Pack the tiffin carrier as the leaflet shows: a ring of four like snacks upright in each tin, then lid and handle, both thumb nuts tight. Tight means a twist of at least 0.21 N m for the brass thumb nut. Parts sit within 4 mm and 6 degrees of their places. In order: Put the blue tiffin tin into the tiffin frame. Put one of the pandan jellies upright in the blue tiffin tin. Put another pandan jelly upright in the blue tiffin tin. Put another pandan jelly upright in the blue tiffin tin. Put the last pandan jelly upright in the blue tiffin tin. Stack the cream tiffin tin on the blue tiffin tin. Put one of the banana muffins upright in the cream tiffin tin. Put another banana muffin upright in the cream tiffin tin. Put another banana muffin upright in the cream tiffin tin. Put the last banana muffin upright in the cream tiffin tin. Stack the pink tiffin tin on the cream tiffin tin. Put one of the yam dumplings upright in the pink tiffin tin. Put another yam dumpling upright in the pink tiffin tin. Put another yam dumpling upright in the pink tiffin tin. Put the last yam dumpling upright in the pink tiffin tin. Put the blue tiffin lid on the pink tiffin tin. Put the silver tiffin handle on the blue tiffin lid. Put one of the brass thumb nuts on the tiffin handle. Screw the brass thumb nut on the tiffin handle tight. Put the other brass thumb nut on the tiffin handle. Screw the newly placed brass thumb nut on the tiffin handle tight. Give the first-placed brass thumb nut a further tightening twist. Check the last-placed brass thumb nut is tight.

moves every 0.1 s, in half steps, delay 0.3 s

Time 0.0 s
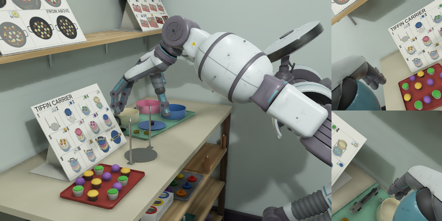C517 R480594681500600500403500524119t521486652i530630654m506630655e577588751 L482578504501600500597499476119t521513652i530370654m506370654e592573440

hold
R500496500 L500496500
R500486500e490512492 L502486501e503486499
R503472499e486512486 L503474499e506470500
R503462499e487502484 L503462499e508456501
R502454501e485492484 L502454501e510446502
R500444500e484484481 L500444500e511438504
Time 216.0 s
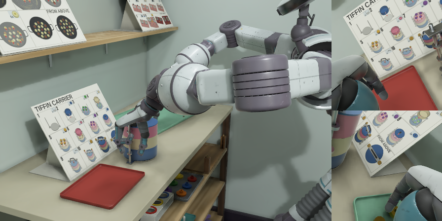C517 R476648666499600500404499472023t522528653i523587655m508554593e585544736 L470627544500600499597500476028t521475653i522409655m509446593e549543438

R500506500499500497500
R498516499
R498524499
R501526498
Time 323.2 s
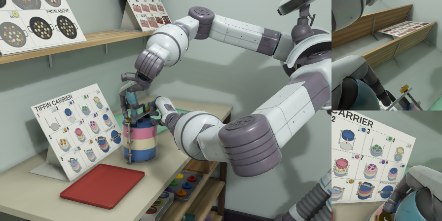C517 R465610586500600500447500585020t520530653i523585654m509555587e535526659 L486615600448555565520582446003t521459653i524425655m509446593e546579443

R501502503498414499500m500500502
R500500500498414499500e531500589
R500500500498414499500i500501500 Lt501516502
R497500501497412501500e532510580
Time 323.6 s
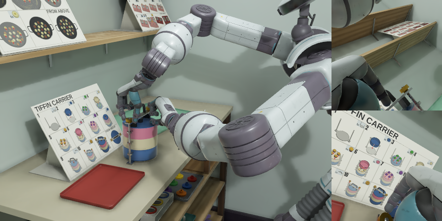C517 R464610585500600501416500554020t521530653i523586655m509555591e537524667 L486615600448556565520582446003t521459653i524425655m509446593e546579443

R499502502496416500500
R499500502496442500500
R497502501496474500500 L499514502
hold
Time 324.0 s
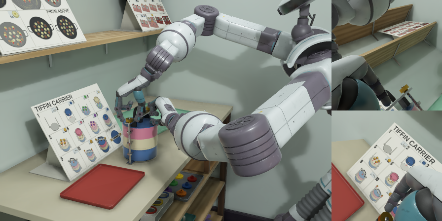C517 R464610585500600501400500502021t521530653i523586655m509555592e543524683 L486615600448556565520582446003t521459653i524425655m509446593e546579443

hold
R497502501
Rt500497501i500504500m499499503
Rt500485503i502517502m499501519
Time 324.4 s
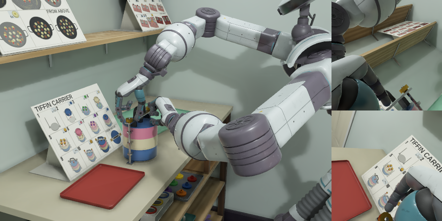C517 R465610585500600500403500476021t521530653i523587655m509555592e546527690 L486615600448556565520582446003t521459653i524425655m509446593e546579443

Rt501473503i505529502m497523547
Rt501463499i509536499m497561556
Rt501471496i507523497m501567541
Rt500482496i506514496m503547514
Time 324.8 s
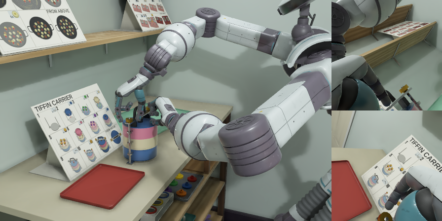C517 R464610586500600499403500476035t521521655i523597657m508554605e546527690 L486615600448556565520582446003t521459653i524425655m509446593e546579443

Rm503525501
Ri502503499
hold
Rt500501500i500496501m500499499
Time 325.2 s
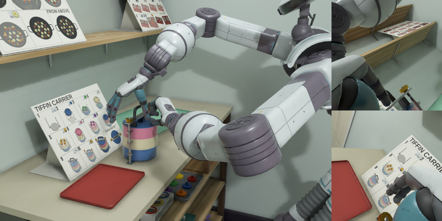C517 R464610586500600499403500476117t522487652i532627654m508621655e546527690 L486615600448555565520582446003t521459653i524425655m509446593e546579443

R496502500t500505501i500493501m500496499
R494502500503500499500t500506501i500493501m500495500
Rt500508501i500493500m500493500
Rt500509500i500492500m500491500 Lt502516503
R497502501t500510500i500491500m500490500
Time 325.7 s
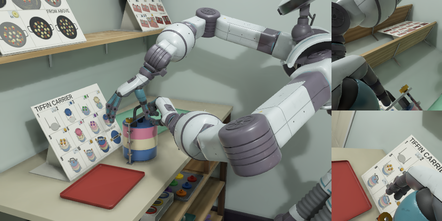C517 R464610586500600499403500476119t522488652i533625654m509627654e546527690 L486615600448555565520582446003t521459653i524425655m509446593e546579443

Rt500511500i500490500m501489500
Rt500511500i500489500m501489500
Rt500511500i500489500m500489500
Rt500511500i500495500m500489500
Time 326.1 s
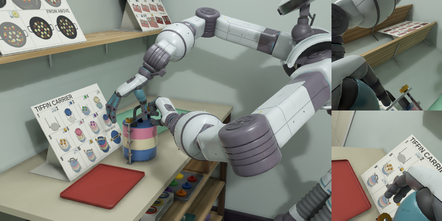C517 R464610586500600501403500476097t522499653i533615654m509617654e546527689 L486615600448555565520582446003t521459653i524425655m509446593e546579443

Rt500505500i500495500m500495500
Rt500504500i500496500m500496500
Rt500504500i500497500
Rt500499500m500499500
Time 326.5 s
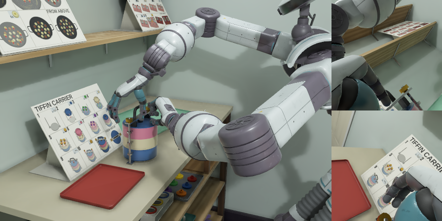C517 R464610586500600500403500476071t522512653i533603654m509604654e546527689 L486615600448555565520582446003t521459653i524425655m509446593e546579443

Rt500502500i500498500m500498500
Rt500504500i500495500m500495500 Lt502517503
hold
Rt500504500i501495500m500495500
Rt499504500i501495500m500495500
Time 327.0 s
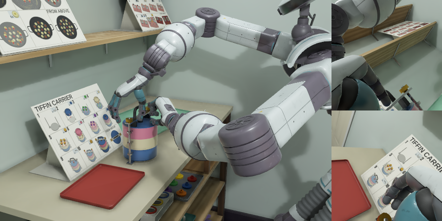C517 R464610586500600500403500476064t522516653i533599655m509600654e546527689 L486615600448555565520582446003t521459653i524425655m509446593e546579443

Ri500495500
Rt500504500i500495500m500496500
Rt500504500i500495500m500496500
Rt500504500i500495500m500496500
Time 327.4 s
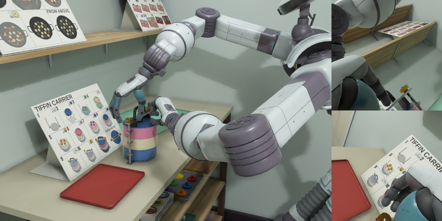C517 R464610586500600500403500476052t522521653i534593655m509594654e546527689 L486615600448555565520582446003t521459653i524425655m509446593e546579443

Rt500504500i500495500m500496500
Rt500504500i500495500m500496500
Rt500504500i500495500m500496500
Rt500504500i500495500m500496500 Lt502517502
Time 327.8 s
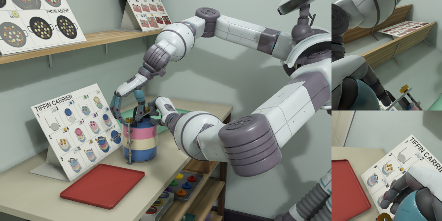C517 R464610586500600500403500476042t521525653i534587655m509588654e546527689 L486615600448555565520582446003t521459653i524425655m509446593e546579443

Rt500504500i500495500m500496500
Rt500504500i500495500m500496500
Rt500504500i500495500m500496500
Rt500504500i500495500m500496500
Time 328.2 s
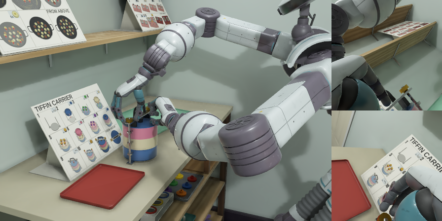C517 R464610586500600500403500476033t522529653i534581655m509584654e546527689 L486615600448555565520582446003t521459653i524425655m509446593e546579443

Rt500505500i500499500m500496500 Lt502517503
Rt500499500m500496500
Rm500496500
Rt500505499i499496499m500499500
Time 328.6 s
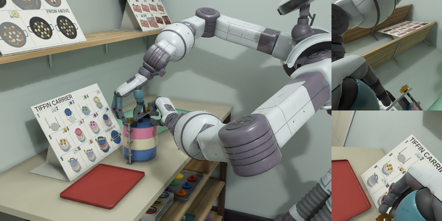C517 R464610586500600500403500476024t522534653i534576655m509579654e546527689 L486615600448555565520582446003t521459653i524425655m509446593e546579443

Rt501519495i498490497m499494497
Rt502528492i498486496m499490495
Rm499490495
Rt502527491i498486495m500489495
R497502501500512500500t503529490i497484494m500488495
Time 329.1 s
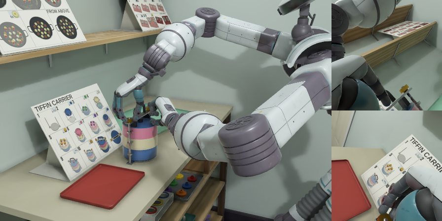C517 R464610586500600500403500476019t522536653i534575655m509575654e546527689 L486615600448555565520582446003t521459653i524425655m509446593e546579443

R497502501500528500500t503533488i496483493m500487494e493490480
R496502499500538500500t503534487i496482493
R496502500500542500500t505533487m499486494
R497500501500542500500e486488463 Lt502516503
